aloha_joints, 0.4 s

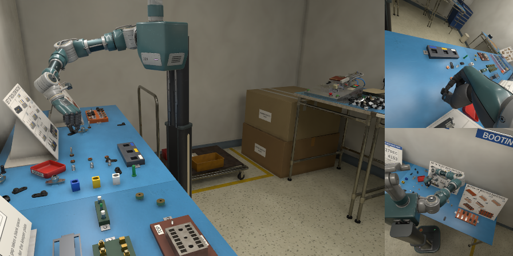R joints 76 42 -101 89 -62 56 102, 481 -72 1004, 0 0 -100, -33 95 0, 2, tips 15 34 124, 16 58 126, 7 44 66, -10 41 59, -21 41 53. Torso joints 881. Base. Camera 1040 1085 1389, -72 -62 -30, -66 75 1
[1.326, 0.735, -1.757, 1.552, -1.086, 0.971, 1.786, 0.02, 0.015, 0.034, 0.124, 0.016, 0.058, 0.126, 0.007, 0.044, 0.066, -0.010, 0.041, 0.059, -0.021, 0.041, 0.053, 0.881, 0.000, 0.000, 0.000]

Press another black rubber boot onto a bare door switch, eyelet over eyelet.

[1.334, 0.831, -1.763, 1.644, -1.099, 0.954, 1.809, 0.01, 0.016, 0.038, 0.123, 0.017, 0.053, 0.124, 0.007, 0.044, 0.066, -0.010, 0.041, 0.059, -0.021, 0.041, 0.053, 0.881, 0.001, 0.000, 0.000]
